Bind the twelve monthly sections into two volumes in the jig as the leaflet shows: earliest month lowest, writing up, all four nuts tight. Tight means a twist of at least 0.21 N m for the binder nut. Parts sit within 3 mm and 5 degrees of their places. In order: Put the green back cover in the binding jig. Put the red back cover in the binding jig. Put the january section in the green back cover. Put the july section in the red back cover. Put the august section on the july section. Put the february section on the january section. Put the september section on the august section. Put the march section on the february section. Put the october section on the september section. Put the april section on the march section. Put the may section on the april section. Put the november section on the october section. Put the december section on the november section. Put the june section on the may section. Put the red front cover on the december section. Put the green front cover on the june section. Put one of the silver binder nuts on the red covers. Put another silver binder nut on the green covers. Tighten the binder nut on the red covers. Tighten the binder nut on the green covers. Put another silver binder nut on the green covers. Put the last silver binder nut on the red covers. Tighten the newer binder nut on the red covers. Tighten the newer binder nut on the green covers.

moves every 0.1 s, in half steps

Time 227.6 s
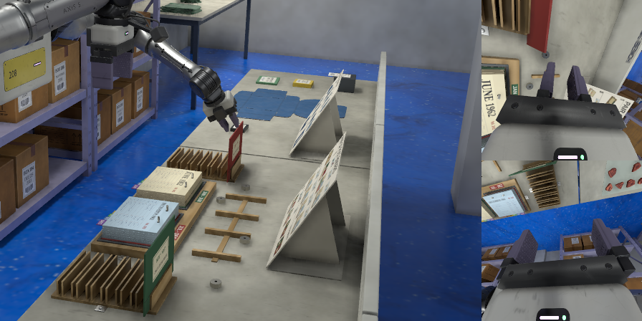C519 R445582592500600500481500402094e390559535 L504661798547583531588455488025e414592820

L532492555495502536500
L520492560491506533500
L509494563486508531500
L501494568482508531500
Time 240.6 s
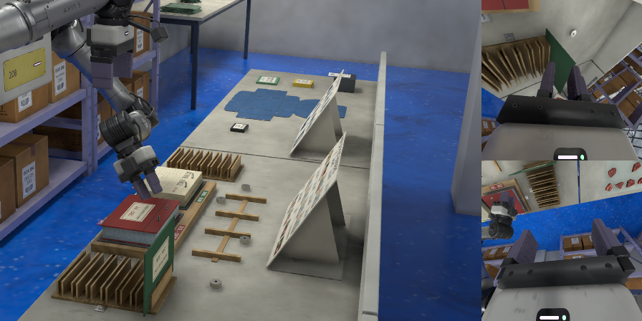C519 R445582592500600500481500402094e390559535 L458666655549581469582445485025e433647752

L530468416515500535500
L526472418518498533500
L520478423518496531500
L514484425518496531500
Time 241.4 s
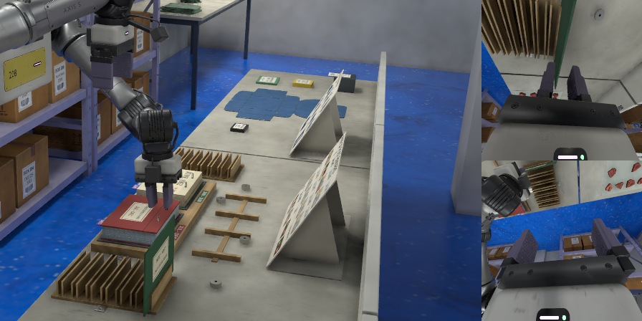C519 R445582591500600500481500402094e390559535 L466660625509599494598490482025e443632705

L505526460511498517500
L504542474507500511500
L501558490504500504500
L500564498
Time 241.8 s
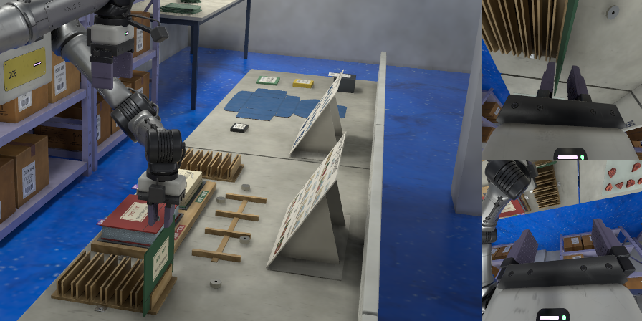C519 R445582591500600500481500402094e390559535 L467668618500600500598501482025e441629695

L500558500
L500546500
L500532500
L500520500
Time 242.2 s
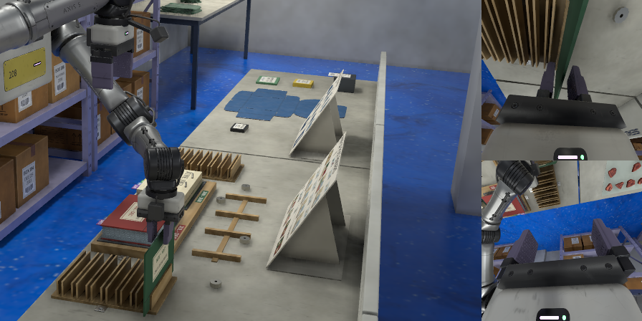C519 R445582592500600500481500402094e390559535 L467679618500600500598500482025e438632695

hold
hold
hold
L500500498
L498500496
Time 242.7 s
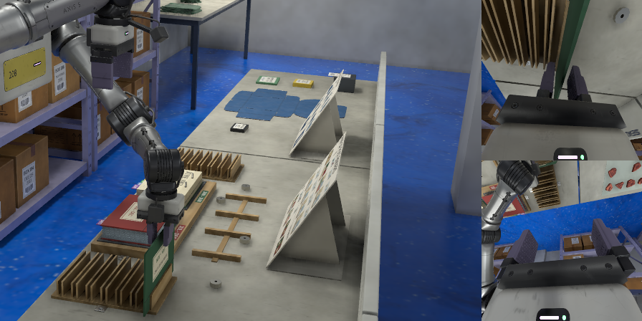C519 R445582592500600500481500402094e390559535 L467679618500600500598500483025e438632695

L499500492
L498500494
L498500496
hold
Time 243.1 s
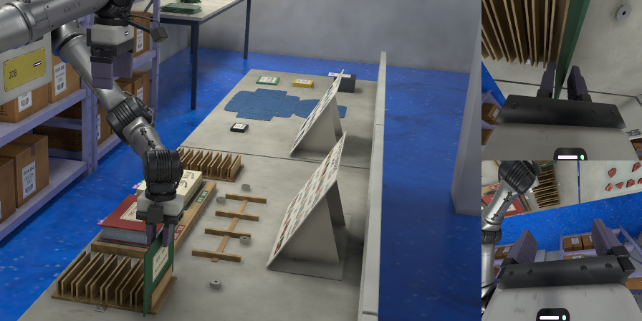C519 R445582592500600500481500402094e390559535 L466679617500600500598500482025e437631694

L500500500500500500475
L500500500
hold
hold
hold
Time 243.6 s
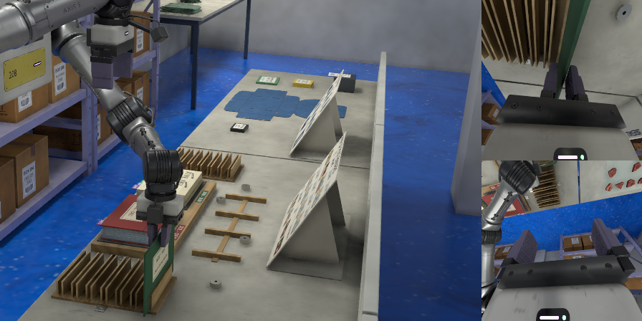C519 R445582592500600500481500402094e390559535 L466679617500600500598500483013e437631694

hold
hold
hold
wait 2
L500490500
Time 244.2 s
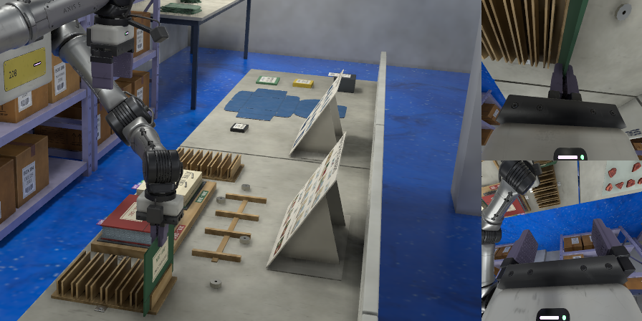C519 R445582592500600500481500402094e390559535 L466679617500600500598500482004e437632694

L500476502
L502458506
L503442514
L506430531
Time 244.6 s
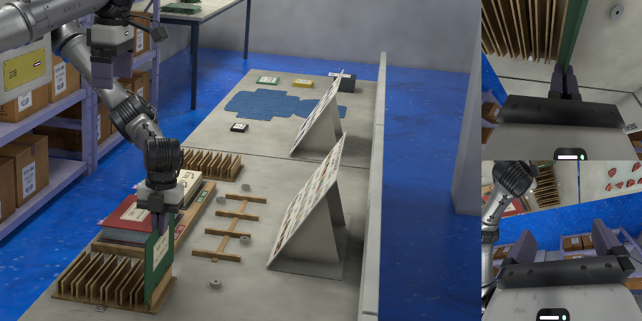C519 R445582591500600500481500402094e390559535 L466673618500600500598500482004e440630696

L508424547e541486547
L515436567e551482568
L518452584e558474587
L519474596e554472602
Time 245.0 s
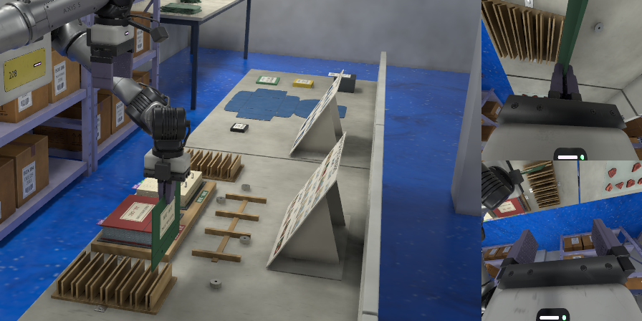C519 R445582591500600500481500402094e390559535 L469657632500600500598500483004e449627710

L520490602e548472610
L522500606e536478613
L522504608e518490612
L520504608500500500500e504498607
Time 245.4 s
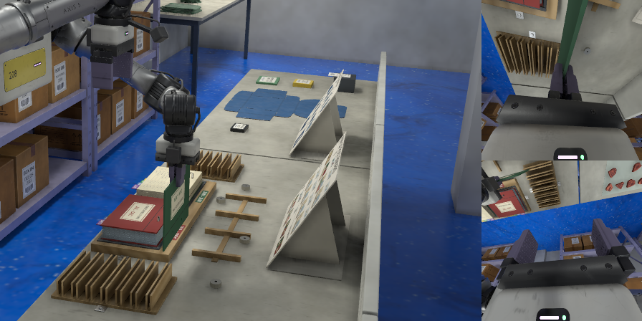C519 R445582592500600500481500402094e390559535 L473656654500600500598500482004e456623733

L516506606498500498500
L511504599499498492500
L501504592499498484500
L492504584498498476500
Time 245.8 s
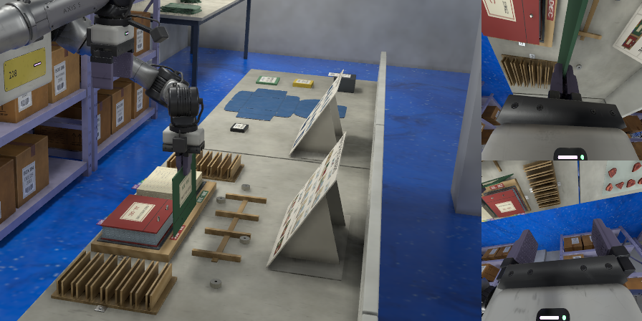C519 R445582592500600500481500402094e390559535 L475657675507600498598493483004e454623755

L482508577496498468500
L478510573497498466500
L477510570497498464500
L479512569497496462500
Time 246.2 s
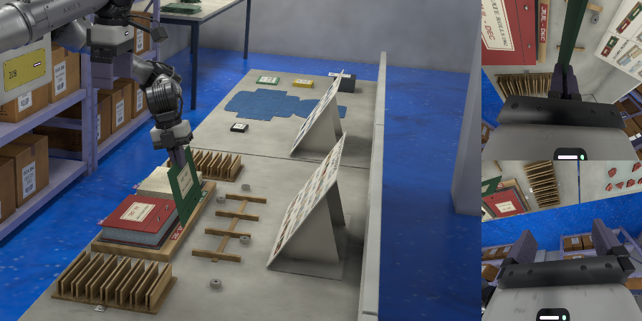C519 R445582591500600500481500402094e390559535 L470659691532595496594468485004e446624774

L477516568497496462500
L479518569497496464500e442508574
L481518569497496464500e436508571
L481522569497496462500e437502567
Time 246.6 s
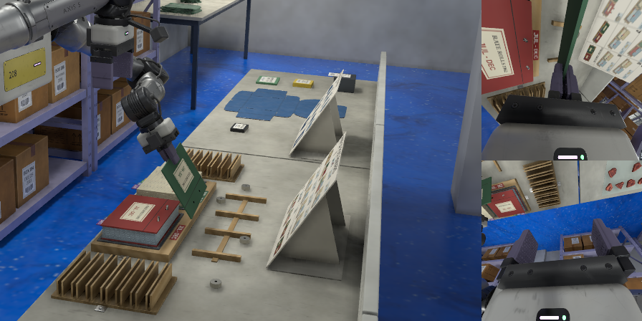C519 R445582592500600500481500402094e390559535 L465663706557582496581443489004e434625790

L481524569497496462500
L478524573497498464500
L478524577497500466500
L474524582494502467500
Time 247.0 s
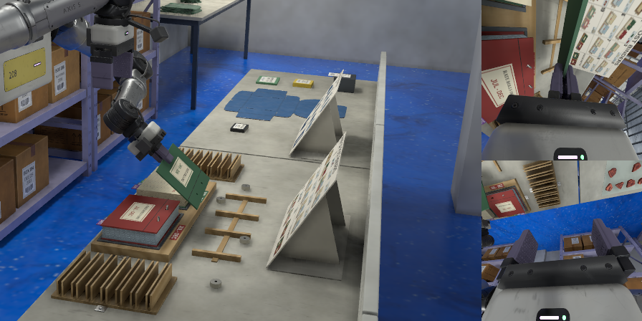C519 R445582591500600500481500402094e390559535 L461668721577564495563423492004e420622804

L469526586494502469500
L467526588494504469500
L469526588494506469500
L469526588494506471500
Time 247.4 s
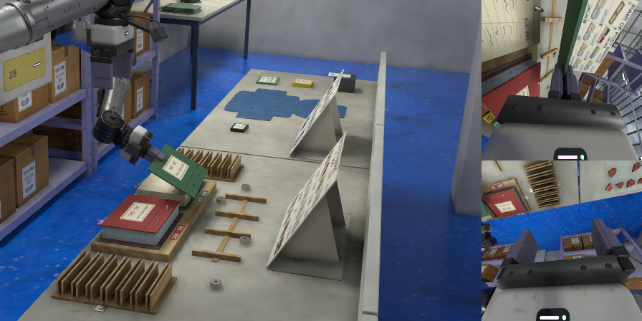C519 R445582592500600500481500402094e390559535 L453674740589544490544410494004e406613816

L471528590494504471500e468466526
L473530588494504469500e477478516
L476530582494506469500
L481532567496504476500
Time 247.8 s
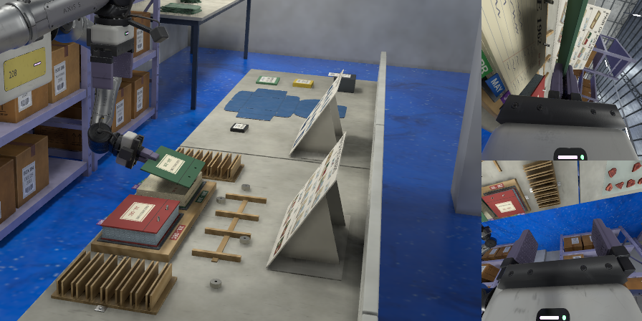C519 R445582592500600500481500402094e390559535 L447680759596524484523403496004e400608820

L486532549496502480500
L494528526497500484500
L497526512499500490500
L500518502498500494500
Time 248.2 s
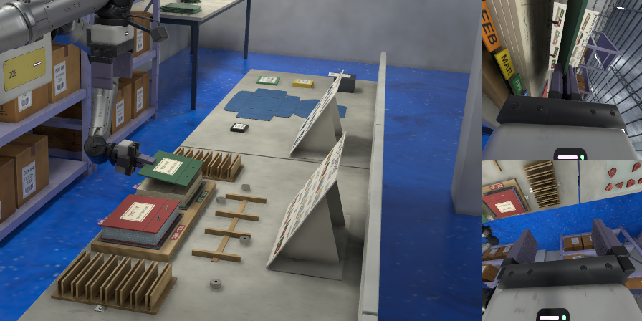C519 R445582591500600500481500402094e390559535 L445687766598512483512401498004e398613819

L500510500
L500504500500500498500
hold
L500500500500500498500
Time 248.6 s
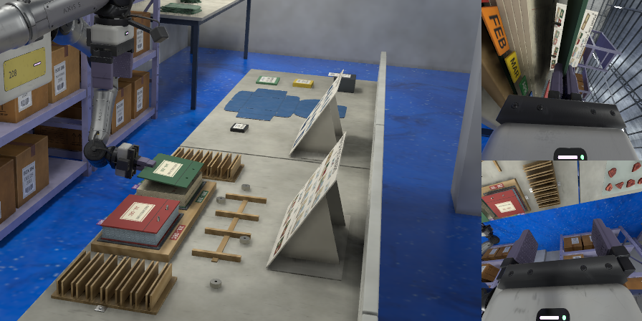C519 R445582592500600500481500402094e390559535 L445688766598510483510401498004e398614818

hold
hold
hold
hold
L500500500500502500500
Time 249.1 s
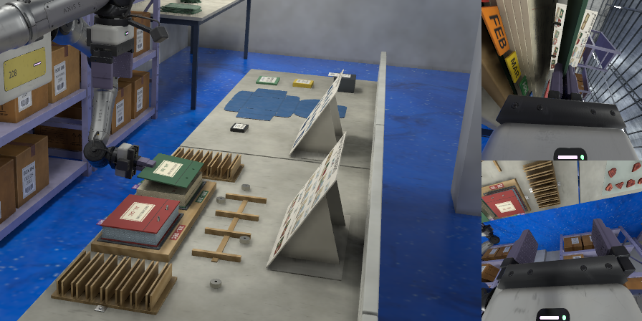C519 R445582592500600500481500402094e390559535 L445688766598510483510401498004e398615818

L498502500498504500500
L498508502
L500514502
L500516500
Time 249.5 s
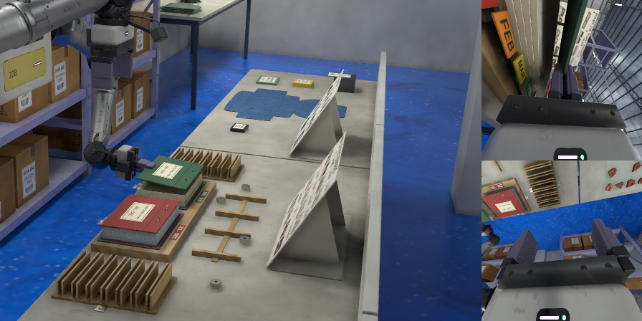C519 R445582592500600500481500402094e390559535 L445690766598509481509400499004e398616817

L500516498
L500518498
L500518498
hold
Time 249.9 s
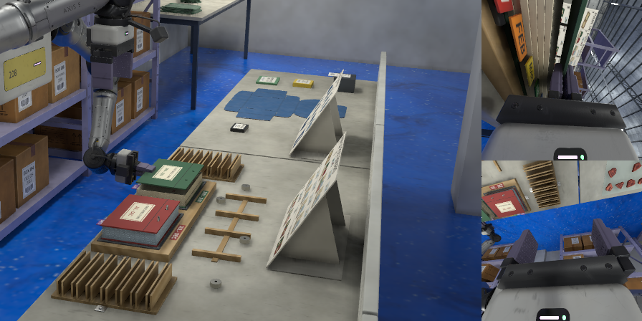C519 R445582592500600500481500402094e390559535 L445693766598507481507400499005e398619816

hold
hold
L500500500
L500494500
L500486500
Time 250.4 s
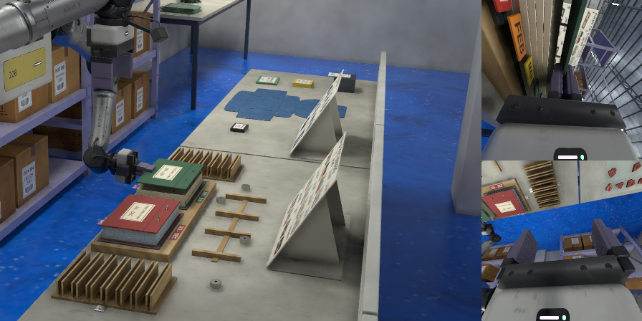C519 R445582592500600500481500402094e390559535 L445692766598508481507400499004e398618816

L500480498
L500480500
L500484500
L502490500
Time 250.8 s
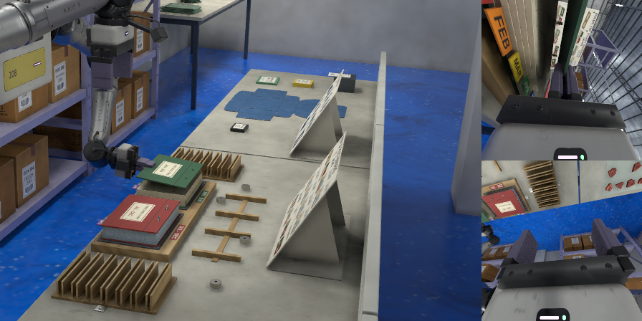C519 R445582592500600500481500402094e390559535 L444689766598510481510401499004e398614818

hold
hold
hold
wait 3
L498502500502500498500
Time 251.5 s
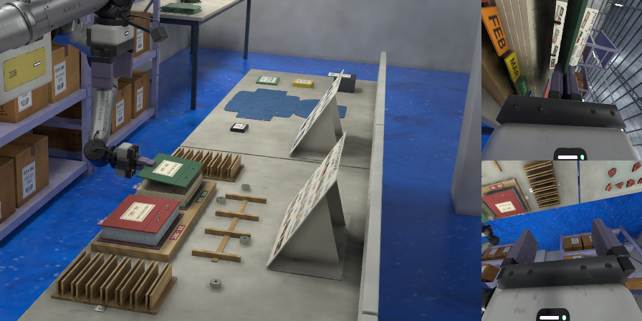C519 R445582592500600500481500402094e390559535 L445688766598510481510400499004e398614818

L498506498
L498510498
L500514500
L500514500
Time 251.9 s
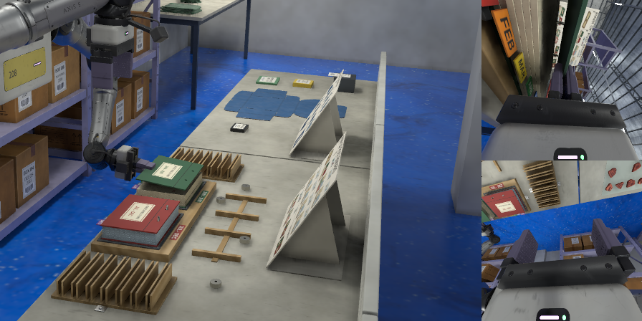C519 R445582592500600500481500402094e390559535 L444690766598509481509400498004e398616817

L500516500
L500518500
L500518500
L500514498
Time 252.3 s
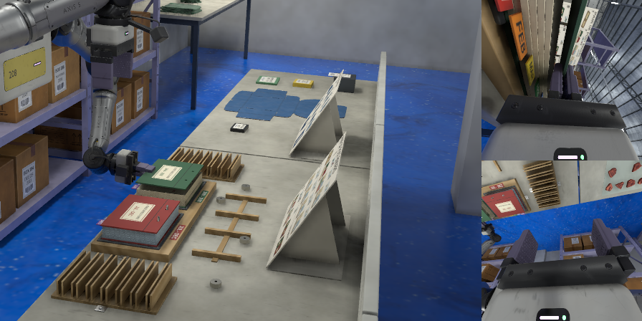C519 R445582592500600500481500402094e390559535 L444693766598506481506400499005e397619816

hold
hold
hold
L500500500
L500494500
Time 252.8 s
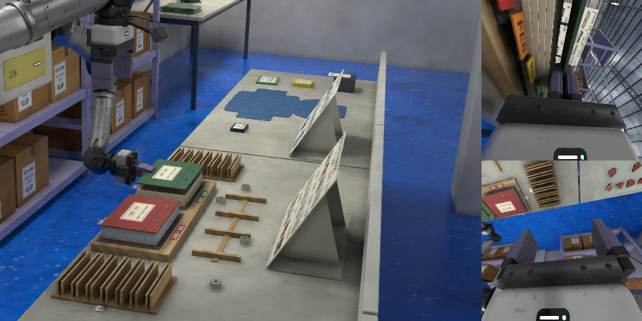C519 R445582592500600500481500402094e390559535 L444693766598507481507400499004e397619815

L500484500
L500480500
L500482500502500504500
L500484500
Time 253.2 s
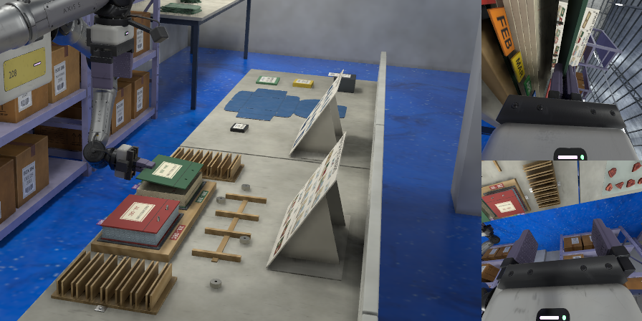C519 R445582591500600500481500402094e390559535 L444689766598510481510401498004e397615817

hold
hold
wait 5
L500500502
L500504502
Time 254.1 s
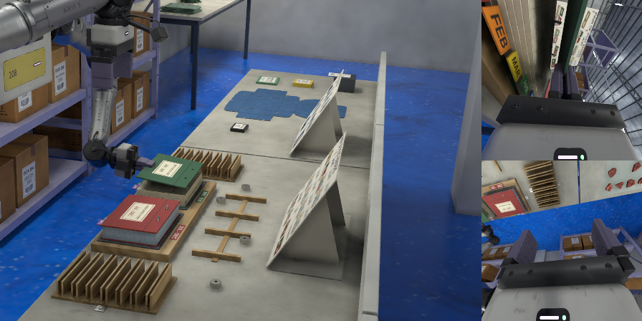C519 R445582592500600500481500402094e390559535 L444688766598510481510401498004e397615818

L500508502e508506495
L500514500
L502514498
L500516498
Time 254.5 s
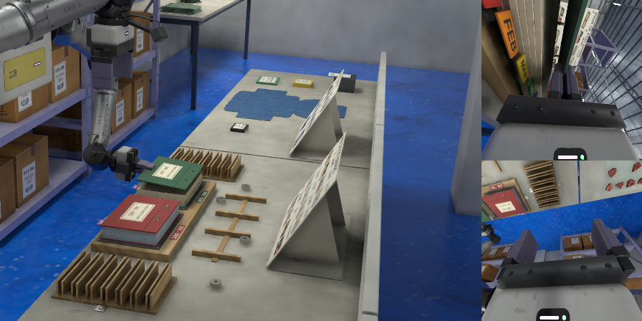C519 R445582592500600500481500402094e390559535 L444691766598508481508400498004e398617817

L498518500
L498518500
L500514500502500506500
hold
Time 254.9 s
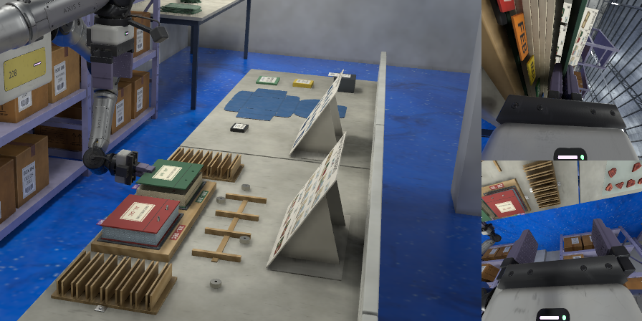C519 R445582592500600500481500402094e390559535 L444693766598507481507400499005e398619815

L500506500
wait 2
L500500500
L500494500
L500486500
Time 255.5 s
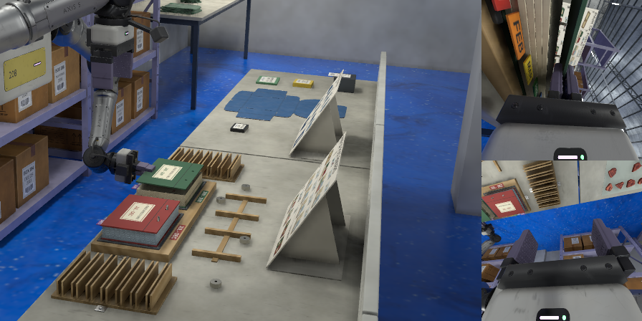C519 R445582592500600500481500402094e390559535 L444692766598507481507400499004e398618816

L500480500
L498482500
L500484500
hold
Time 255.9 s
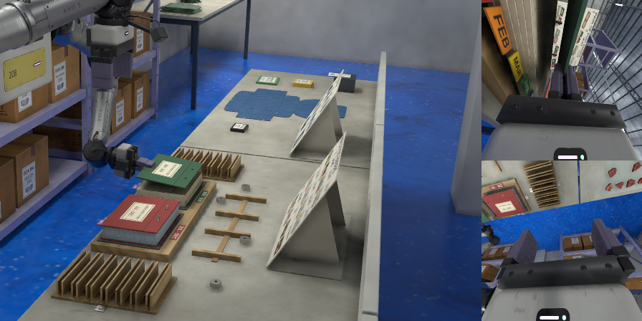C519 R445582592500600500481500402094e390559535 L444688766598510481510401498004e398615818

hold
hold
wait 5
L502504502
L502510502
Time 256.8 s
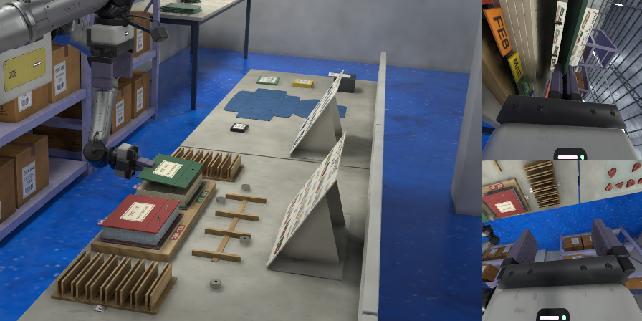C519 R445582592500600500481500402094e390559535 L445689766598510481510400498004e398615818

L502514500
L500514498
L500516500
L498518500
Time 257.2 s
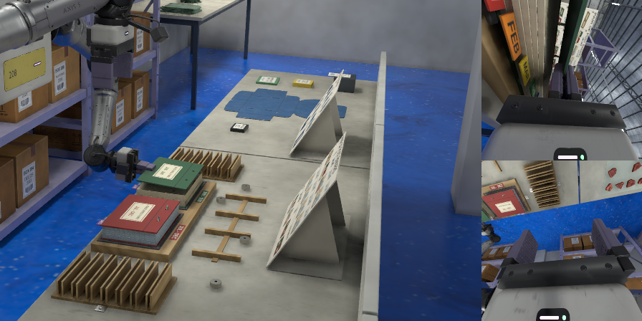C519 R445582592500600500481500402094e390559535 L445691766598508481507400499004e398617816

L500518500
L500514500
hold
hold
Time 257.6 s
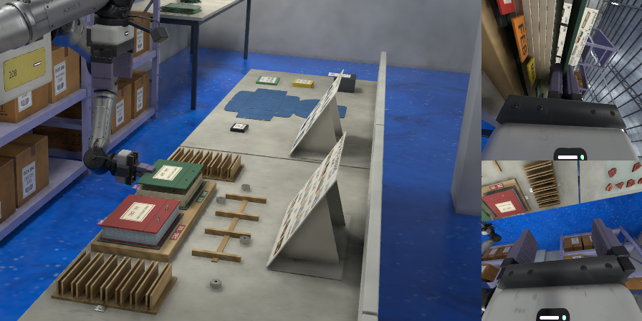C519 R445582592500600500481500402094e390559535 L445693766598507481507400499005e398619815

L500500500
L500494500
L500486500
L500482500
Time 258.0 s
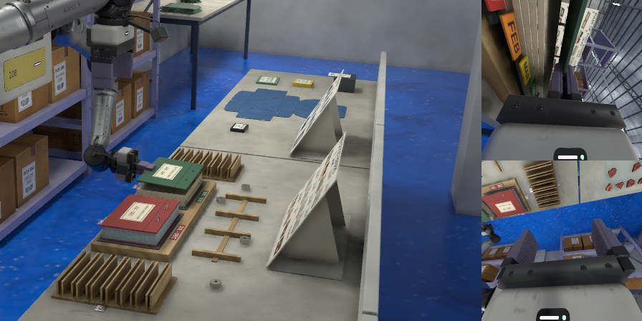C519 R445582592500600500481500402094e390559535 L445691766598509481509400498004e398617816

L498482500
L500484500
L500490500
hold
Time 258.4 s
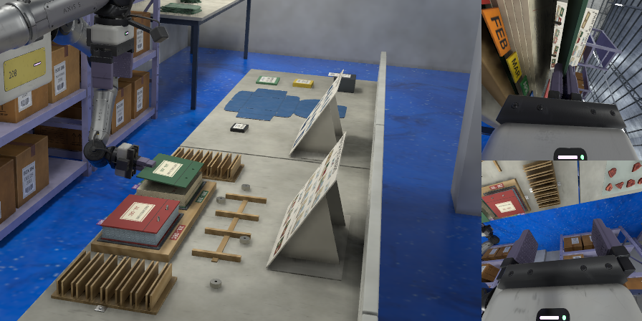C519 R445582591500600500481500402094e390559535 L445688766598510481510401498004e398614818

hold
L500500500
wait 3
L500502498498502500500
L500504496
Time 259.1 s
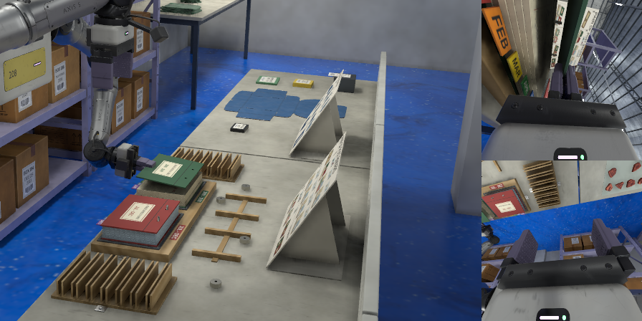C519 R445582592500600500481500402094e390559535 L445689766598510480510401499004e398614818

L500508496
L500512498
L500514500
L500516500
